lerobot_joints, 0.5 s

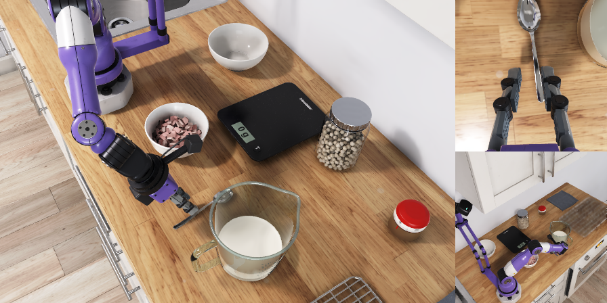R joints 19 44 86 -42 43 102, 395 13 42, 14 48 -87, 99 -3 14, 22. Camera 813 -199 770, -51 37 -78, 53 85 5
{"j1.pos": 18.5, "j2.pos": 44.2, "j3.pos": 85.8, "j4.pos": -42.4, "j5.pos": 42.9, "j6.pos": 102.4, "grip.pos": 27}

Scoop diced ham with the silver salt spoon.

{"j1.pos": 19.5, "j2.pos": 65.1, "j3.pos": 51.4, "j4.pos": -73.1, "j5.pos": 56.6, "j6.pos": 132.2, "grip.pos": 27}
